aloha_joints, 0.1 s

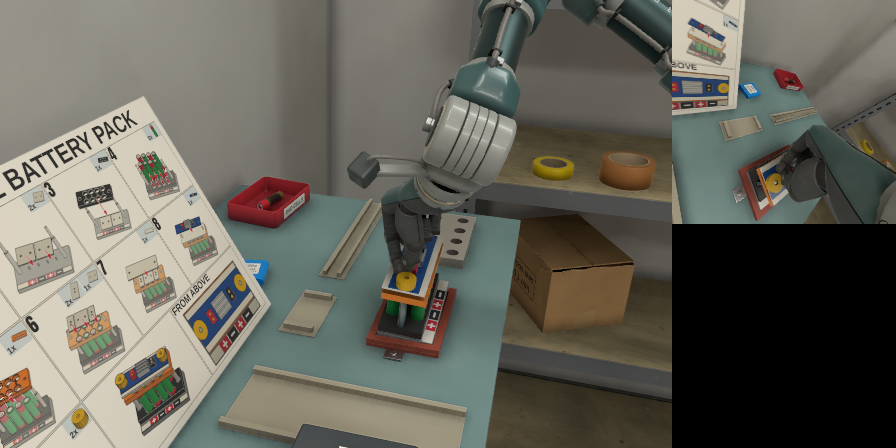R joints 125 16 -121 119 90 -89 146, 453 -43 105, 1 0 -100, 60 -80 0, 0, tips 9 47 119, 17 50 123, 6 44 68, -10 42 60, -21 40 54. Torso joints 627. Base. Camera 289 666 517, 30 -85 -44, -94 -33 0
[2.182, 0.284, -2.113, 2.073, 1.574, -1.552, 2.553, 0.00, 0.009, 0.047, 0.119, 0.017, 0.050, 0.123, 0.006, 0.044, 0.068, -0.010, 0.042, 0.060, -0.021, 0.040, 0.054, 0.627, 0.000, 0.000, 0.000]

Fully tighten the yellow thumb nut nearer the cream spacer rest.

[2.183, 0.280, -2.112, 2.079, 1.567, -1.549, 2.538, 0.19, 0.015, 0.022, 0.124, 0.015, 0.071, 0.125, 0.006, 0.043, 0.073, -0.010, 0.042, 0.064, -0.021, 0.039, 0.058, 0.627, 0.000, 0.000, 0.000]
